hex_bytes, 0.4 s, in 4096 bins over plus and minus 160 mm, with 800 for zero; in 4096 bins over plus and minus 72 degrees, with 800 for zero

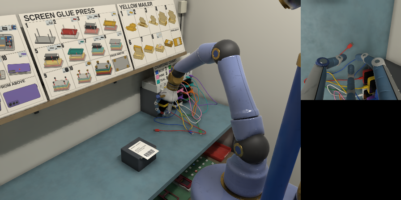R 66 643 1136, -27 96 6, -27 -13 95, 26, tips 0 -21 147, 18 10 147, -17 11 147. Base. Camera 759, 0 45 89, 100 0 0

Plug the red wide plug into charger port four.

81682FB098A5717756D2B800800800800800800800800800800800800
